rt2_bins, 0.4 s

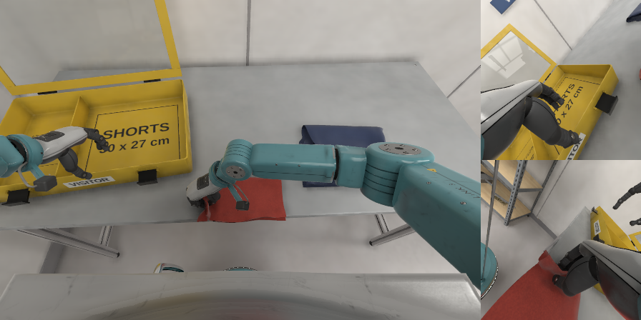R 342 94 15, 0 -7 -100, -5 100 -7, 3, tips 16 41 121, 20 59 124, 4 60 124. L 394 351 162, 8 -1 -100, -98 19 -8, 63, tips 15 -8 125, 21 -85 126, 4 -86 125. Base. Head 0 58. Camera 119 0 603, 53 0 -85, 0 -100 0

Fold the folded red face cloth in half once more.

0 128 126 128 128 128 128 255 128 130 127 128 127 128 129 127 127 128 128 128 128 128 128 87 128 128 128 128 128 128 128 128 128 128 128 128 128 128
